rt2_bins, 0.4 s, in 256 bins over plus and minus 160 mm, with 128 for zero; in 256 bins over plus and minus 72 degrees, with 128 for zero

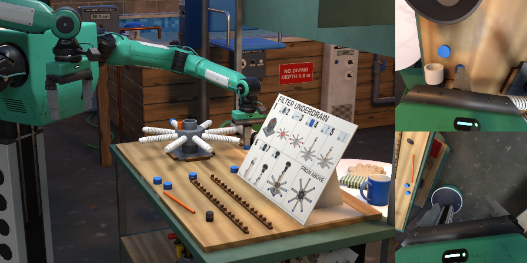R 459 -350 355, 0 0 -100, 0 -100 0, 110. L 547 509 48, -1 0 -100, -68 -73 1, 0. Base. Camera 1386 -1408 698, -46 84 -28, 88 48 -1

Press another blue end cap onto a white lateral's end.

0 128 128 128 128 128 128 0 131 128 148 126 126 124 254 128 128 128
